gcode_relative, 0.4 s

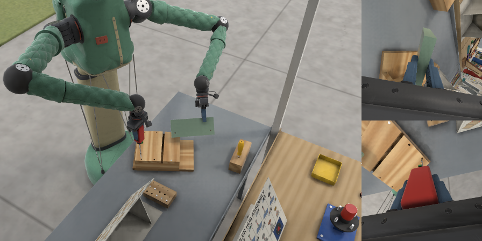R 664 -130 287, 0 0 -100, 39 -92 0, 42. L 696 273 184, 61 -34 -71, 61 -37 70, 18. Base. Camera 1763 -688 1612, -57 42 -71, 58 81 2

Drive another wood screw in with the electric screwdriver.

T1 G91 G1 X2.3 Y-0.5 Z-7.5 A0.0 B0.0 C0.0 S31.9
T2 G91 G1 X0.0 Y0.0 Z0.0 A0.0 B0.0 C0.0 S0.0
